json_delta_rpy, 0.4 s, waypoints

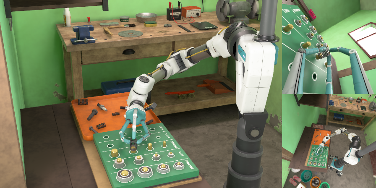R 462 139 99, 1 100 -10, 85 4 53, 18, tips 0 -18 199, 8 4 196, -17 10 199. Base. Camera 401 1334 825, 3 -91 -41, -100 -3 -1

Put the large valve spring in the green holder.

{"arm": {"position": {"x": 0.3, "y": -0.4, "z": -11.6}, "rotation": {"roll": -0.1, "pitch": 0.0, "yaw": 0.0}, "thumb": {"thumb_x": 0.0, "thumb_y": -1.4, "thumb_z": 0.1}, "index": {"index_x": 0.6, "index_y": 0.5, "index_z": 0.0}, "middle": {"middle_x": -1.3, "middle_y": 0.6, "middle_z": 0.2}}, "base": {"forward": 0.1, "left": -0.1, "turn_left": 0.0}}
